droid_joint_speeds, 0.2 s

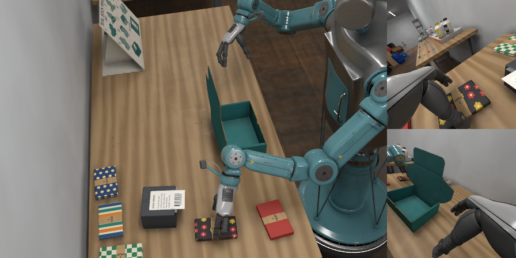R joints 34 48 1 124 75 -90 30, 460 -251 970, -11 41 -91, 97 26 0, 91, tips 15 -6 125, 21 100 126, 4 100 126. L joints 55 16 -16 70 -15 -96 90, 658 376 830, 27 -2 -96, -10 -99 0, 91, tips 15 6 124, 21 -100 126, 4 -100 125. Torso joints 234. Base. Camera 765 1239 2119, -5 -71 -71, -99 14 -7

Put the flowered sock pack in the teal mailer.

[0.00, 0.00, 0.01, 0.00, 0.00, 0.00, 0.00, 0.05, 0.000, 0.000, 0.000, 0.000, 0.000, 0.000, 0.000, 0.000, 0.000, -0.09, -0.03, 0.00, -0.19, -0.04, 0.24, 0.11, 0.05, 0.000, 0.000, 0.000, 0.000, 0.000, 0.000, 0.000, 0.000, 0.000, 0.000, 0.000, 0.000, 0.00]
